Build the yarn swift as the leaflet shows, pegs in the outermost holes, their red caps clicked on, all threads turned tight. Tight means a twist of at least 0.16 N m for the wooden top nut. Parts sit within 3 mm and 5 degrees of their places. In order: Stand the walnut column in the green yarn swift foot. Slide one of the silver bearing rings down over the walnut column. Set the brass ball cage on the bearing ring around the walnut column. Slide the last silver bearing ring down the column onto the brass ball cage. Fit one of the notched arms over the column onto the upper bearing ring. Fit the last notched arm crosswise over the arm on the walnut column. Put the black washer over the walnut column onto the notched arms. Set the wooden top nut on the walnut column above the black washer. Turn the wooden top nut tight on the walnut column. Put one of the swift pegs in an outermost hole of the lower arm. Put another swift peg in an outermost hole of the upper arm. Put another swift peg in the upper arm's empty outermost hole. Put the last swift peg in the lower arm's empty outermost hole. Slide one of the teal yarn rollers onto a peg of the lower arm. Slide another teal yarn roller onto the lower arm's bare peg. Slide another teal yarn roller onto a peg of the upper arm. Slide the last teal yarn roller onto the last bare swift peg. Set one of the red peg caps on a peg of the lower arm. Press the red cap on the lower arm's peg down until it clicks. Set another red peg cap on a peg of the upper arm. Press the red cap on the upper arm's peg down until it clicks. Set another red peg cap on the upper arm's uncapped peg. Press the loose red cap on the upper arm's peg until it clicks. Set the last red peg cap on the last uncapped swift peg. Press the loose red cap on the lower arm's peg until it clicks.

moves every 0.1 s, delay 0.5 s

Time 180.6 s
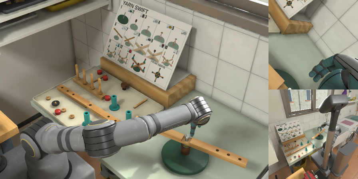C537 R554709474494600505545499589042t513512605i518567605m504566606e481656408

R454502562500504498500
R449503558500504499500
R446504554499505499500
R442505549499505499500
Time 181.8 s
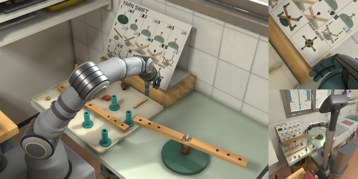C537 R514711528497600502557500582042t513512605i518567605m504567606e467633441

R427521502499504500500
R431526497499504500500
R437533493499504500500e487501514
R449535492500504500500
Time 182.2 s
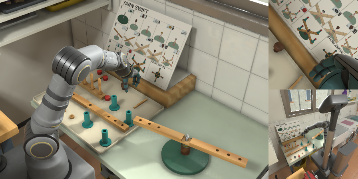C537 R492714536499600502561499579042t513512605i518567605m504567606e453627450

R464534493
R479526496
R490516498
hold
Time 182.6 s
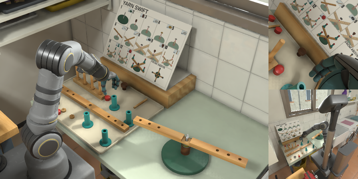C537 R470721536500600500564500577042t513512605i518567605m504567606e444626454

hold
hold
hold
hold
